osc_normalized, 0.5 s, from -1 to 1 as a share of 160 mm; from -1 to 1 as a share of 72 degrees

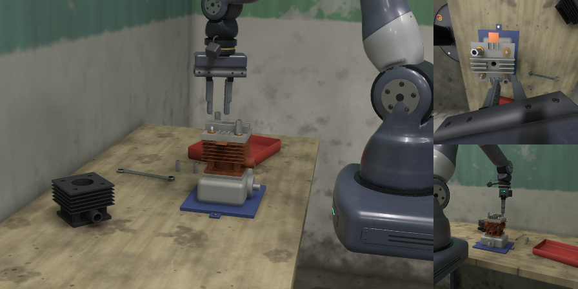R 439 -140 959, 1 0 -100, 95 30 1, 26. Base. Camera 203 1101 1238, 18 -94 -27, -98 -20 3

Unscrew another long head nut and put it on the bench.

[-0.001, 0.003, -0.022, 0.003, -0.001, -0.726, 0.52, 0.000, 0.000, 0.000]
